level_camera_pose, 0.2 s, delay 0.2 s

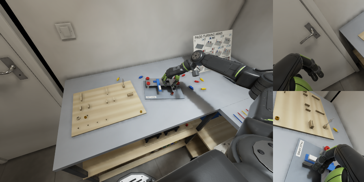R 210 477 523, -2 100 2, -97 -2 23, 26, tips 15 26 124, 23 67 125, 6 67 125, -10 40 65, -21 39 59. L -542 231 130, 0 100 1, 40 0 -92, 33, tips 15 -23 124, 24 -70 125, 6 -71 125, -10 -40 66, -21 -39 60. Base. Head -23 46. Camera 573, 0 72 70, 100 0 0
R553619381498600502403498523026t500500500i500500500m500500500r500500500l500500500 L365558283500600501540500408033t500500500i500500500m500500500r500500500l500500500 B500500500 E500500

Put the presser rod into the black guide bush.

R533618385499600502412499547026 L364558283501600501540500408033i500499500
